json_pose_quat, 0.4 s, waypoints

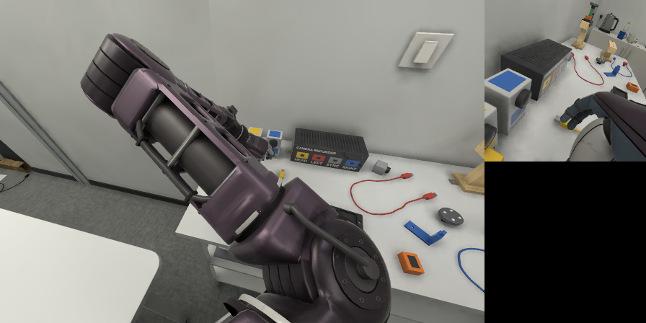R 334 -483 89, 13 -34 -93, -93 -36 0, 54, tips 12 6 104, 20 73 105, 5 72 105, -8 34 55, -18 32 50. Base. Head -54 45. Camera 100 -68 523, 42 -57 -70, -81 -59 0
{"arm": {"position": [0.334, -0.483, 0.089], "rotation": [0.107, 0.810, -0.556, 0.151], "gripper": 0.054, "thumb": [0.012, 0.006, 0.104], "index": [0.020, 0.073, 0.105], "middle": [0.005, 0.072, 0.105], "ring": [-0.008, 0.034, 0.055], "little": [-0.018, 0.032, 0.050]}, "base": [0.000, 0.000, 0.000], "head": [-0.942, 0.780]}

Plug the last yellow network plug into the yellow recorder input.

{"arm": {"position": [0.246, -0.483, 0.081], "rotation": [0.061, 0.828, -0.550, 0.094], "gripper": 0.055, "thumb": [0.013, 0.006, 0.104], "middle": [0.005, 0.073, 0.105], "little": [-0.018, 0.033, 0.049]}}
